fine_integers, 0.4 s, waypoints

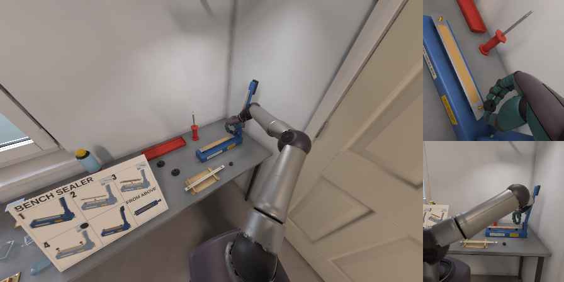R 705 -225 863, 13 -12 -98, 68 74 0, 19, tips 15 29 124, 24 63 125, 6 62 126, -10 42 56, -22 42 51. Base. Camera 23 127 1461, 71 -22 -67, -29 -96 0
70479,-22478,86283,10829,27710,-913,1850,1536,2926,12422,2416,6313,12538,600,6238,12561,-1041,4247,5593,-2196,4210,5095,0,0,0

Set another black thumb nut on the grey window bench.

65129,-26326,86444,12438,27084,-1055,412,1553,3964,12147,2342,5904,12421,644,5736,12347,-1070,4271,5575,-2140,4141,5183,-12,-2,0
